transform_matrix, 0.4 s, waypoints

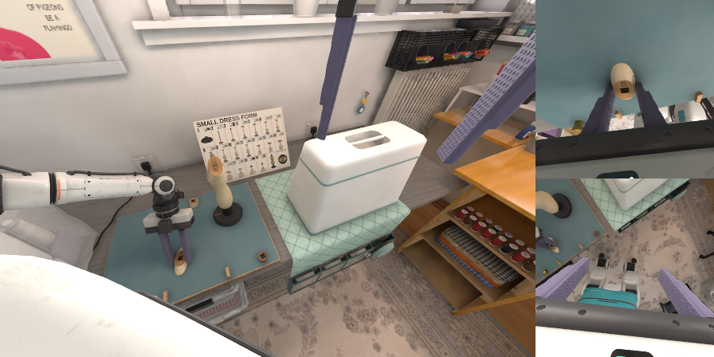R 370 -36 516, 0 0 -100, 0 -100 0, 128. L 263 382 29, -43 -25 -87, 51 -86 0, 40. Base. Camera 147 29 632, 67 25 -70, 35 -94 0
right matrix: 1.000 0.001 0.000 0.370 0.001 -1.000 0.001 -0.036 0.000 -0.001 -1.000 0.516; gripper: 0.128
left matrix: 0.750 0.506 -0.427 0.263 0.440 -0.863 -0.249 0.382 -0.494 -0.002 -0.869 0.029; gripper: 0.040
base: 0.000 0.000 0.000

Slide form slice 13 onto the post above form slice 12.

left matrix: 0.769 0.461 -0.442 0.262 0.401 -0.888 -0.227 0.376 -0.497 -0.002 -0.868 0.058; gripper: 0.035
